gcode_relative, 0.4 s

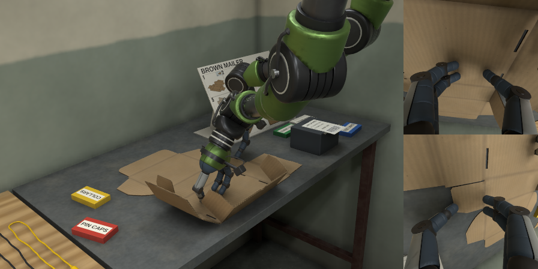R 556 -190 29, 11 41 -91, 6 91 42, 44, tips 0 -32 145, 12 30 147, -12 30 147. L 482 22 20, 22 -7 -97, 11 99 -5, 41, tips 0 31 144, 12 -29 145, -12 -26 146. Base. Camera -101 785 575, 57 -73 -38, -80 -60 -5

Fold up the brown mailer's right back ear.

T1 G91 G1 X1.7 Y11.3 Z32.2 A3.4 B-0.3 C0.4 S37.0
T2 G91 G1 X0.2 Y-0.3 Z-0.1 A0.0 B0.0 C0.0 S26.2
